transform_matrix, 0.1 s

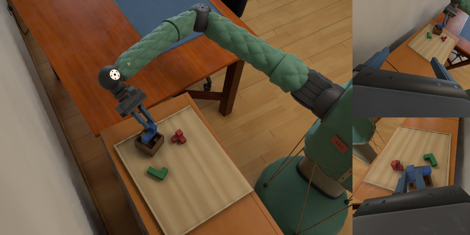R 622 -572 117, -8 82 -57, 96 21 18, 20. L 746 4 311, 26 -78 -57, -95 -30 -2, 110. Camera 979 -54 1216, -35 -37 -86, -72 69 0
right matrix: -0.265 0.961 -0.077 0.622 0.532 0.212 0.820 -0.572 0.804 0.176 -0.567 0.117; gripper: 0.020
left matrix: 0.156 -0.953 0.258 0.746 -0.553 -0.301 -0.777 0.004 0.819 -0.021 -0.574 0.311; gripper: 0.110

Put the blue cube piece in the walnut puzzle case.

right matrix: -0.264 0.961 -0.079 0.621 0.530 0.213 0.821 -0.572 0.806 0.175 -0.566 0.115; gripper: 0.000
left matrix: 0.156 -0.954 0.258 0.747 -0.552 -0.301 -0.778 0.004 0.819 -0.021 -0.573 0.311
